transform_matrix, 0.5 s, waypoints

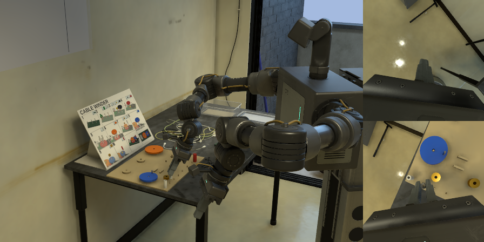R 535 -279 63, 43 2 -90, 3 -100 0, 13. L 508 291 202, 42 0 -91, 0 -100 0, 0. Base. Camera 699 1454 925, -11 -93 -34, -99 12 0
right matrix: 0.902 0.033 0.431 0.535 0.029 -0.999 0.016 -0.279 0.431 -0.002 -0.902 0.063; gripper: 0.013
left matrix: 0.908 0.002 0.419 0.508 0.000 -1.000 0.003 0.291 0.419 -0.003 -0.908 0.202; gripper: 0.000
base: 0.000 0.000 0.000

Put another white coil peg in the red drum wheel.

right matrix: 0.868 -0.282 0.409 0.441 -0.258 -0.959 -0.114 -0.426 0.424 -0.006 -0.906 0.126; gripper: 0.000
left matrix: 0.908 0.002 0.419 0.507 0.000 -1.000 0.004 0.291 0.419 -0.003 -0.908 0.202
